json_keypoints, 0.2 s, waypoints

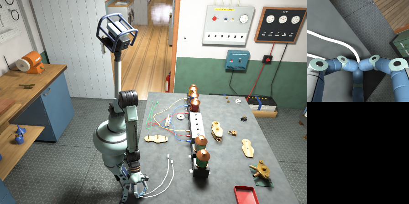R 219 -520 25, 22 -60 -77, -91 -41 6, 2, tips 0 -8 134, 9 5 134, -8 5 134. Base. Camera 352 -1206 1196, -7 82 -57, 100 9 1
{"arm": {"points": [192.3, -447.7, 116.8, 228.6, -515.7, 24.2, 208.6, -524.7, 25.6], "thumb": [0.0, -8.0, 133.7], "index": [8.7, 5.2, 133.7], "middle": [-7.5, 4.7, 134.1]}, "base": [0.0, 0.0, 0.000]}

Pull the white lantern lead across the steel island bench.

{"arm": {"points": [192.4, -447.2, 117.0, 227.8, -515.7, 24.5, 209.4, -523.9, 25.7], "thumb": [0.0, -1.3, 129.1], "index": [0.7, 0.2, 127.7], "middle": [1.1, -1.1, 127.1]}, "base": [-0.1, 0.0, 0.000]}
